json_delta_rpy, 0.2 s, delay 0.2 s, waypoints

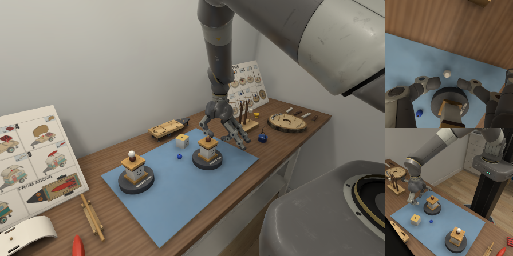R 623 -88 853, -1 -1 -100, -85 -53 1, 33, tips 0 -29 158, 30 124 157, 0 27 160, -30 124 157. Base. Camera 48 324 1297, 78 -39 -49, -45 -89 0

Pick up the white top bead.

{"arm": {"position": {"x": -0.1, "y": 0.4, "z": -3.4}, "rotation": {"roll": 0.5, "pitch": -0.3, "yaw": 0.0}, "thumb": {"thumb_x": 0.0, "thumb_y": -0.1, "thumb_z": -0.1}, "index": {"index_x": 0.0, "index_y": 0.1, "index_z": -0.1}, "middle": {"middle_x": 0.0, "middle_y": 0.1, "middle_z": -0.1}, "ring": {"ring_x": 0.0, "ring_y": -0.6, "ring_z": 0.8}}, "base": {"forward": -0.1, "left": 0.0, "turn_left": 0.0}}
